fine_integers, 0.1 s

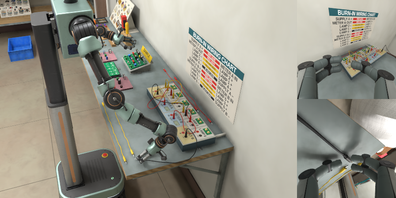R 246 -506 13, -52 28 -81, -75 -60 28, 18, tips 0 -18 130, 12 17 130, -12 17 130. L 423 147 323, 77 -54 -33, -57 -82 0, 18, tips 0 18 130, 12 -17 130, -12 -17 130. Base. Camera -94 -1556 1197, 27 76 -59, 94 -34 0
24613,-50639,1292,-26316,14069,9777,1844,0,-1834,12956,1151,1737,13006,-1151,1701,13028,42304,14687,32290,22029,-6959,15648,1823,0,1819,12971,1152,-1714,13040,-1151,-1714,13040,0,0,0

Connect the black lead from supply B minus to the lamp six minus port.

24743,-50595,490,-26351,14079,9727,1844,0,-1827,12989,1152,1741,13013,-1151,1629,13034,42283,14672,32308,22029,-6966,15654,1853,0,1869,12917,1151,-1704,13065,-1151,-1704,13066,0,6,0
